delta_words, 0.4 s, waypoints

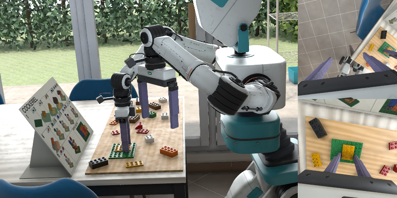R -137 700 1621, 0 100 0, 6 0 100, 54. L -2 486 1311, 1 100 0, -63 1 78, 128. Base. Camera 733, -2 30 95, 100 7 0

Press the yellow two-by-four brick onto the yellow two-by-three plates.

R up 16 away 6 close 1 L right 0 B500500500
